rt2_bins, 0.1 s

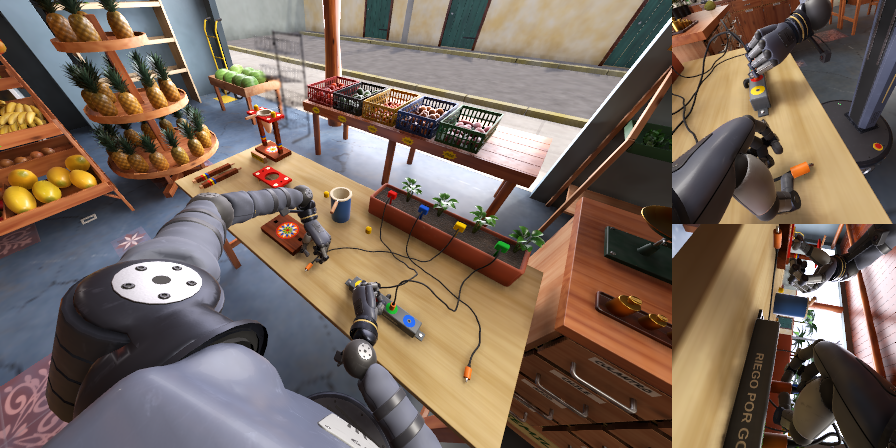R 442 131 852, 86 -24 -46, 37 90 22, 2, tips 15 34 106, 20 57 108, 7 45 63, -10 43 56, -22 42 51. L 421 377 831, -43 -2 -90, -4 100 0, 16, tips 17 -25 106, 17 -69 107, 7 -43 74, -10 -40 66, -21 -39 60. Base. Camera 114 47 1477, 55 41 -72, 59 -80 0

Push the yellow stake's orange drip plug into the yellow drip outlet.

0 128 128 130 121 130 130 254 128 126 129 128 130 129 128 128 128 128 128 128 128 128 128 126 128 123 129 126 129 214 128 128 128 128 128 128 128 128 128 128 128 128 128 128 128 128 128 128
